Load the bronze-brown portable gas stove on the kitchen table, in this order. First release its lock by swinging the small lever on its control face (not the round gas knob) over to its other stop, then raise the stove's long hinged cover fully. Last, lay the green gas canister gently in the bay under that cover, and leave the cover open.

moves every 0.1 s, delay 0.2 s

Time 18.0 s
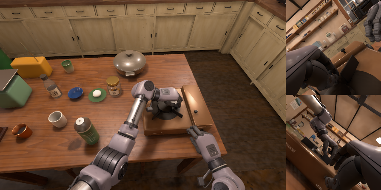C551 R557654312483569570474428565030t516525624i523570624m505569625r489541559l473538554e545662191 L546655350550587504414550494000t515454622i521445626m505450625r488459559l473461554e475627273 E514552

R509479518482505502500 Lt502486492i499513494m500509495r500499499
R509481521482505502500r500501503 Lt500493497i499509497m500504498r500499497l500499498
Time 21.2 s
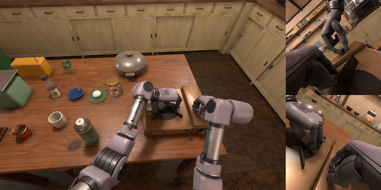C551 R567649338486599506494493600008t515535625i522563625m505554626r489540566l473538560e549639245 L545655350551586505414551494000t515453622i521447626m505451625r489459562l473462557e475628273 E514552

R500501498t505539480i498481493m500484490
R502497499500499502500t505536481r500500497
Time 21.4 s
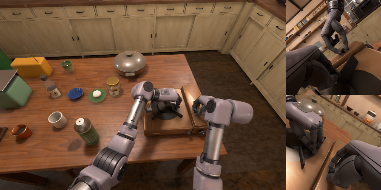C551 R567649338486599506494493600005t515537624i522561625m505553624r489540565l473538559e549639244 L545655350551586505414551494000t515453622i521447626m505451625r489459562l473462557e475628273 E514552

R503493501500499504500t505533482i498481492m500487492r500500497l500500498
R505490501501500504500i498479491m500490494l500500498
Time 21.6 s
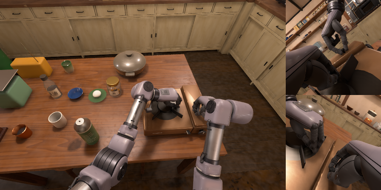C551 R567649337485599505494494600000t515541623i522562625m505550623r489540563l473538557e550639244 L545655350551586505414551494000t515453622i521447626m505451625r489459562l473462557e475627273 E514552

R506487502501500504500m500492495r500500497l500500498
R507489501500500506500r500501497l500500498
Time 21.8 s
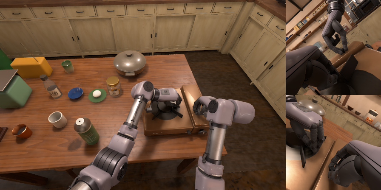C551 R567649337482598504493494600000t515541623i522562625m505548622r489540561l473538556e552639245 L545655350551586505414551494000t515453622i521447626m505451625r489459562l473462557e475627273 E514552

R508489501500500507500
R511488501500500507500m500494497r500501498l500501498
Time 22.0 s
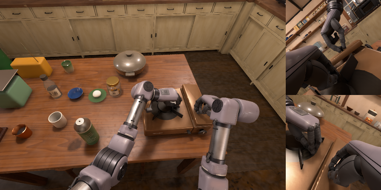C551 R569646338479598504494494600000t515542623i522562625m505547621r489540560l473538555e555638246 L545655350551586505414551494000t515453622i521447626m505451625r489459562l473462557e475627273 E514552

R514487501500500508500
R518487501500500510500i498478491r500501498l500501498
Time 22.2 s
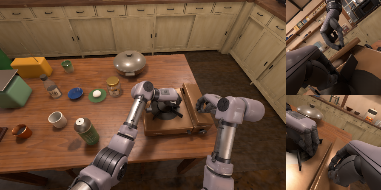C551 R570644338474596504494494600000t515542623i522562625m505547621r488541558l473538554e559637246 L545655350551586505414551494000t515453622i521447626m505451625r489459562l473462557e475627273 E514552

R521488501500500511500i498481492
R526490501499500512500
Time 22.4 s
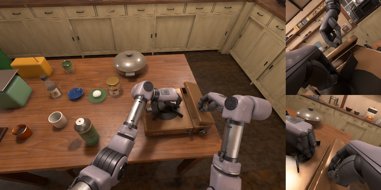C551 R573642338467594504494494600000t515542623i522562625m505547622r488541557l473539553e565635246 L545655350551586505414551494000t515453622i521447626m505451625r489459562l473462557e475627273 E514552

R528493501499500512500m500495497r500501499l500501499
R530497501499500512500 L499512496t501500501
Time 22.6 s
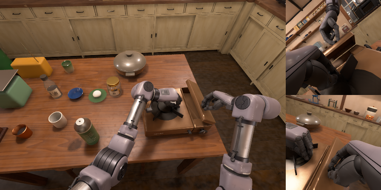C551 R577639339458591504495494600000t515542623i522562625m505547622r488542556l473539552e573633246 L545655350551586505414551494000t515453622i521447626m505451625r489459562l473462557e475627273 E514552

R529501500499500512500 L499511496
R528505500498500511500 L499510496
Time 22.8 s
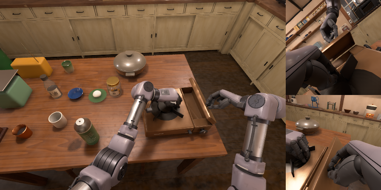C551 R581638339451587503495494600000t515542623i522563625m505547622r488542556l473539551e577631245 L545655350551586505414551494000t515453622i521447626m505451625r489459562l473462557e475627273 E514552

R526508500498500511500 L499509496
R524511500499500511500t505530484i498478492m500491494l500501500 L499508497
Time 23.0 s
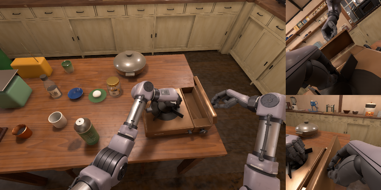C551 R588638340441581502496494600000t515542623i522564625m505547622r488543556l472540551e586626245 L545655350551586505414551494000t515453622i521447626m505451625r489459562l473462557e475627273 E514552

R521513499499501510500t505531483i498477491m500490493 L499507497
R516512499499501508500i498475490 L499506497
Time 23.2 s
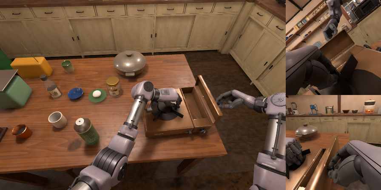C551 R594640340434575501496495600000t515543623i522564625m505547622r488543556l472540551e590622246 L545655350551586505414551494000t515453622i521447626m505451625r489459562l473462557e475627273 E514552

R511510499500500507500 L499505497
R506505499 Li499507497m500501498
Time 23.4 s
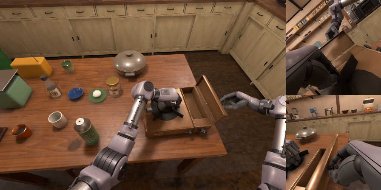C551 R598642340429570501497495600000t515543623i522564625m505546621r488543556l472541551e592618247 L545655350551586504414551494000t515453622i521447626m505451625r489459562l473462557e475627273 E514552

R504503499 Lt501499500m500502499
R504503499499501499500 L499505498t501498499m500503498
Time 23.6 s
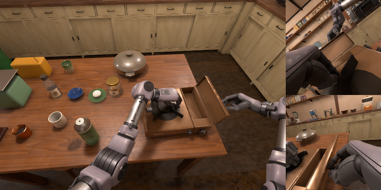C551 R599643340425566501497495600000t515543623i522564625m505546621r488543556l472541551e593616247 L545655350550586504414551494000t515453622i521447626m505451625r489459562l473462557e475627273 E514552

Lt501496499i499509497m500504498
Rt505529484i498473489 Lt501495498r500500499l500499499
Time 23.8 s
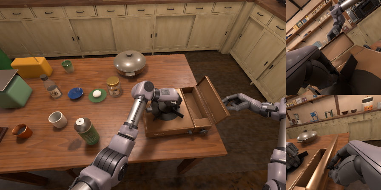C551 R599643341425566501497495600000t515543622i522564625m505546621r488543556l472541551e593616248 L545655350550586504414551494000t515453622i521447626m505450625r489459562l473462557e475627273 E514552

Rt503523489i498480493m500493496 L498502499499500501500i499507497
R502502498t501508497i499493498m500498499 L493488502497499502500t500508502i500497500m500492501r500501500l500499500
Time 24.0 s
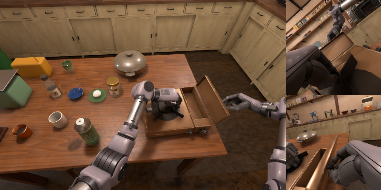C551 R599643341425566501497495600000t515544622i522564625m505546621r488543556l472541551e593616248 L545655350550586504414551494000t515453622i521447626m505451625r489459562l473462557e475627273 E514552

R501501499t500499500i500501500m500501500 L486473507495498503500t500532504i503472502m500473503r500501503l500501502
L473470513491497505500t499542503i504457500m500453501r500501504l500501504
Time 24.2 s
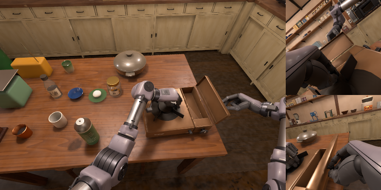C551 R599643341425566501497495600000t515543622i522565626m505546621r488543556l472541551e593616248 L545654350550587503413550493000t515454622i521447626m505451625r489459562l473461556e475627273 E514552

R500500500t499499500 L461478516487498507500t500543500i504459499m500461500
Rt499499500i500499500m500501500 L453485517485498507500t500526498i502478497m500476497r500500502
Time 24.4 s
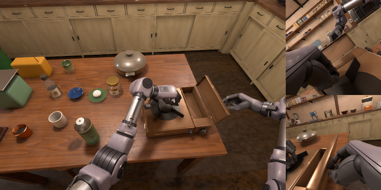C551 R599643341425567501497495600000t516543623i522566626m505547622r488543556l472541551e593616248 L542649351548588501413548490003t515462624i521444627m505443626r489460563l473462557e474626274 E514552

Rt499497500i500501500m500503500 L451489516485498506500i501487497
R500500500t499491500i501505499m500510501r500499503l500499502 L452492512486498505500i501490497
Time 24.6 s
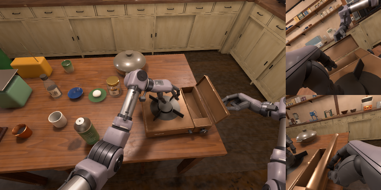C551 R599643341426567501497495600001t516541623i522567626m505547621r488543556l472541551e593616248 L531644355542590491410540483073t514497626i524411628m505407627r489460565l473462560e467620282 E514552

R501499500t499495501i500501499m500508502r500498505l500498504 L451492510486498504500i501491497m500499500
R511492499499500500500t500493501i500503499m500510503r500499505 L451493507485497502500
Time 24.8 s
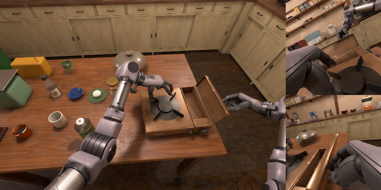C551 R599643341426567501497495600003t516540623i522568626m505549621r488543556l472541551e593616248 L520641358539590482409535477082t515503624i525408628m505403625r489460566l473462560e461616287 E514552

R521486497498501501500t500492501i500504500m500513503r500499505l500499504 L451492505485497501500
R529486492497502501500t500489501i501508500m500514502r500499505l500499504 L452491502486498500500
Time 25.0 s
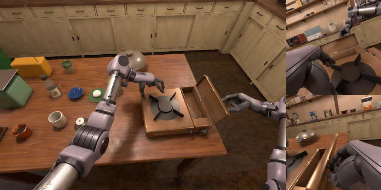C551 R600643341426567501497496600013t515535623i523570625m505556623r488541559l473539553e594614248 L509640359537589473409529472085t515504624i525404627m505403625r489460566l473462560e455612290 E514552

R528491489496503501500t500490500m500511501l500499504 L452490500487498499500
R517495493t500493500i500504500r500499503 L451490496486497498500
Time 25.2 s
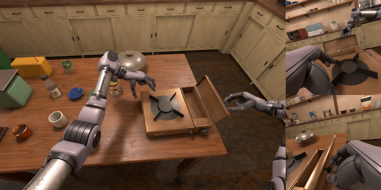C551 R605639340425566501499498600022t515531624i523573625m505563625r489541562l473539556e597609249 L498638360538585464409526467086t515504624i525404627m505403625r489460566l473462560e449609293 E514552

R506499497499501500500i500499500r500500502 L450490494486496498500
Rm500501500l500500501 L450494491487496497500
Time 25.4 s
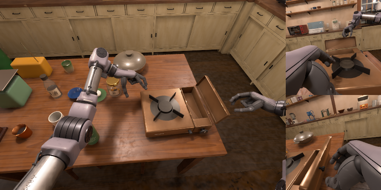C551 R610638338425566500500500600033t515526624i523577625m505569625r489540564l473538558e598607249 L490636360539582458410524464086t515504624i525404627m505403625r489460566l473462560e445608293 E514552

Ri500497500 L450497488487496495500
R500500500 L451502486488495495500
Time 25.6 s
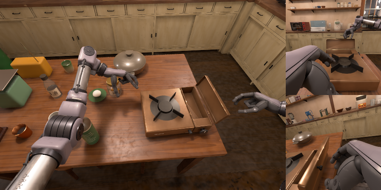C551 R612637337425566501501501600037t515522624i523577625m505571625r489540566l473538559e599607248 L476633357542575449412521457086t515504624i525404627m505403625r489460566l473462560e434608293 E514552

Ri500497500 L450505484488493495500
Ri500497500 L453508480488493496500
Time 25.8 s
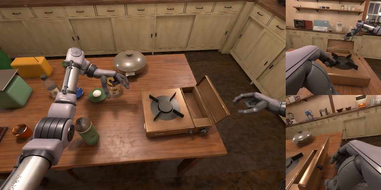C551 R612637337425566501501501600037t515522624i523576625m505572625r489540566l473538559e599607248 L465632354547568444414520452086t515504624i525404627m505403625r489460566l473462560e425611291 E514552

L453510477488492496500
L455509474488492496500
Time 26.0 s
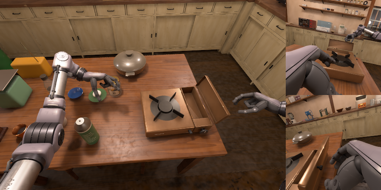C551 R612637337425566501501501600036t515522624i523574625m505572625r489540566l473538559e599607249 L455633350552561441418518446086t515504624i525404627m505403625r489460566l473462560e416615286 E514552

L458508471488492496500
L461508466486492497500
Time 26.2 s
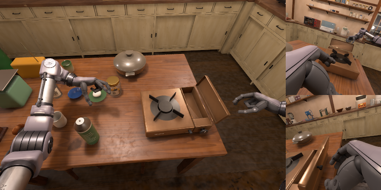C551 R612637337425566501501501600035t515522624i523572625m505572625r489540566l473538559e599607249 L445635345558555439422515439086t515504624i525404627m505403625r489460566l473462560e406619279 E514552

L467507462485494498500
L479508466487496498500
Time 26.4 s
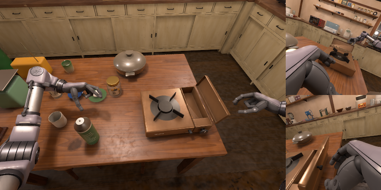C551 R612637337425566501501501600035t515522624i523572625m505572625r489540566l473538559e599607249 L438636340562549439425513435086t515504624i525404627m505403625r489460566l473462560e401621275 E514552

L489509472490497499500
L496507484494499499500
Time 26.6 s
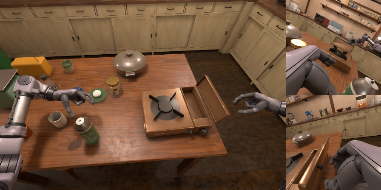C551 R612637337425566500501501600035t515522624i523572625m505572625r489540566l473538559e599607249 L430637330566540436429504430086t515504624i525404627m505403625r489460566l473462560e387623262 E514552

L499502495
hold
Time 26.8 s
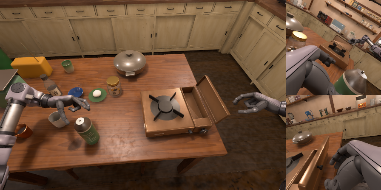C551 R612637337425566500501501600035t515522624i523572625m505572625r489540566l473538559e599607249 L428639325567536435430501428086t515504624i525404627m505403625r489460566l473462560e384623259 E514552

hold
hold
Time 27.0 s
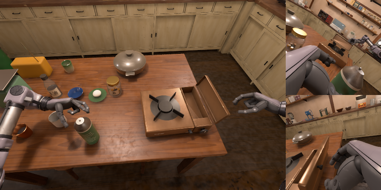C551 R612637337425566500501501600035t515522624i523572625m505572625r489540566l473538559e599607249 L428639324568534435430500428086t515504624i525404627m505403625r489460566l473462560e383623258 E514552

hold
L503510497t500496500m500503500
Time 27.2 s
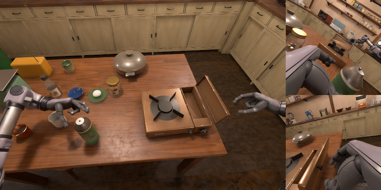C551 R612637337425566500501501600035t515522624i523572625m505572625r489540566l473538559e599607249 L428639324567534434430500428086t515504624i525404627m505403625r489460566l473462560e383623258 E514552

L506520493t500494500i500499498m500505500
L509522490i500502498m500505500
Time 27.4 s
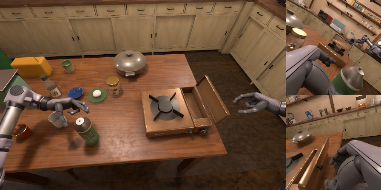C551 R612637337425566501501501600035t515522624i523572625m505572625r489540566l473538559e599607248 L428639324567534434430500428086t515504624i525404627m505403625r489460566l473462560e383623258 E514552

L510520489t500496500i500505498m500505500
L510514491t500499500i500500499m500501500
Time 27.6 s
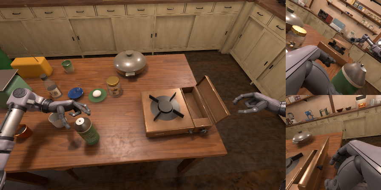C551 R612637337425566500501501600035t515522624i523572625m505572625r489540566l473538559e599607249 L429644322567534434430500428081t515501624i525403627m505405625r489460566l473462560e384625256 E514552

L509510491t501488501i500501501m500506500r500500499l500500499
L508507492t500499500i500502500m500501500r500499500l500500499
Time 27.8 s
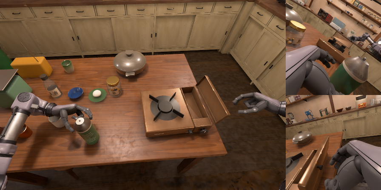C551 R612637337425566500501501600035t515522624i523572625m505572625r489540566l473538559e599607249 L431648320567534434430500428076t515498624i525406625m505408625r489460566l473462560e384627254 E514552

L508505492t500495500i500504500m500502500r500500499
Lt500505499i500503499m500499500r500500501l500500501
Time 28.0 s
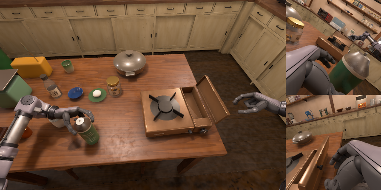C551 R612637337425566500501501600035t515522624i523572625m505572625r489540566l473538559e599607249 L433650318567534434430500428073t515496624i525406625m505409625r489460566l473462560e384629252 E514552

Lm500499500l500500501
L500500500
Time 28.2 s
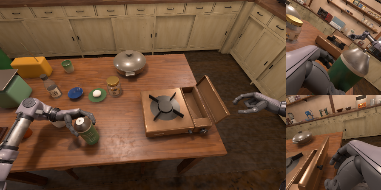C551 R612637337425566500501501600035t515522624i523572625m505572625r489540566l473538559e599607249 L436652316567534434430500428068t515493625i524409625m505411625r489460566l473462559e384630250 E514552

Lt500496500i500503500m500504500
Lt500494500i499507500m500505500
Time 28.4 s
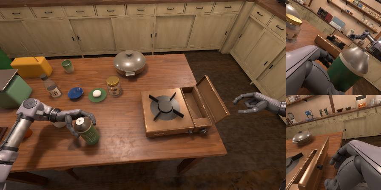C551 R612637337425566501501501600035t515522624i523572625m505572625r489540566l473538559e599607249 L436652316567534434430500428070t515496624i524410625m505410625r489460566l473462560e384630250 E514552

Lt500494500m500505500
Lt500499500i500501500m500505500
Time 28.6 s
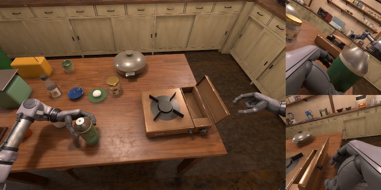C551 R612637337425566500501501600035t515522624i523572625m505572625r489540566l473538559e599607249 L436652316567534434430500428067t515494624i524411625m505412625r489460566l473462560e383630250 E514552

Lt500493500i500504500m500503499r500500499
Lt501477498i499512500m500510498r500500497l500500498
